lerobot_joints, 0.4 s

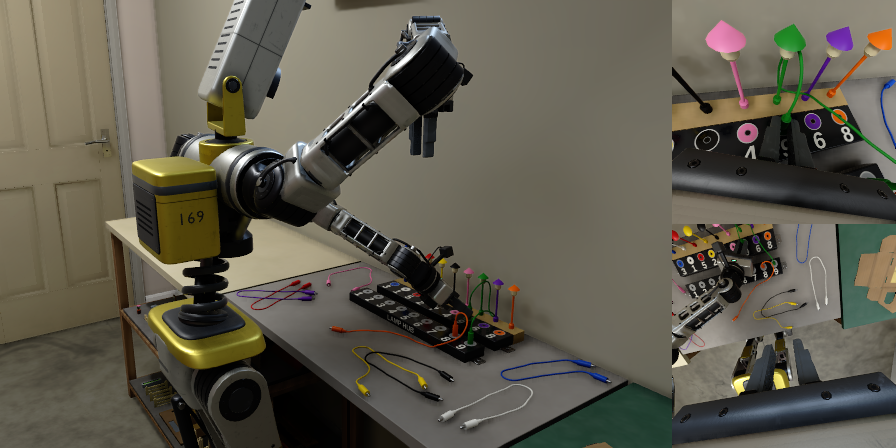R joints 153 46 -119 105 -46 100 -128, 342 -213 471, 0 0 -100, 0 -100 0, 25. L joints 65 -4 -103 56 21 -42 78, 587 -109 47, 71 -27 -65, -36 -93 -1, 11. Torso joints 473. Base. Camera -415 -1078 643, 53 81 -27, 84 -55 -1
{"right_j1.pos": 153.0, "right_j2.pos": 46.3, "right_j3.pos": -118.7, "right_j4.pos": 105.3, "right_j5.pos": -45.9, "right_j6.pos": 99.9, "right_j7.pos": -128.2, "right_grip.pos": 23, "left_j1.pos": 65.0, "left_j2.pos": -4.0, "left_j3.pos": -102.9, "left_j4.pos": 56.3, "left_j5.pos": 20.5, "left_j6.pos": -42.4, "left_j7.pos": 78.1, "left_grip.pos": 10, "t1.pos": 472.9, "forward.pos": 0.0, "left.pos": 0.0, "turn_left.pos": 0.0}

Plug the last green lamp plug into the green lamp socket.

{"right_j1.pos": 152.9, "right_j2.pos": 46.2, "right_j3.pos": -118.7, "right_j4.pos": 105.2, "right_j5.pos": -46.0, "right_j6.pos": 99.9, "right_j7.pos": -128.2, "right_grip.pos": 23, "left_j1.pos": 64.6, "left_j2.pos": -4.2, "left_j3.pos": -103.0, "left_j4.pos": 55.7, "left_j5.pos": 20.8, "left_j6.pos": -42.0, "left_j7.pos": 77.9, "left_grip.pos": 0, "t1.pos": 472.6, "forward.pos": 0.0, "left.pos": 0.0, "turn_left.pos": 0.0}
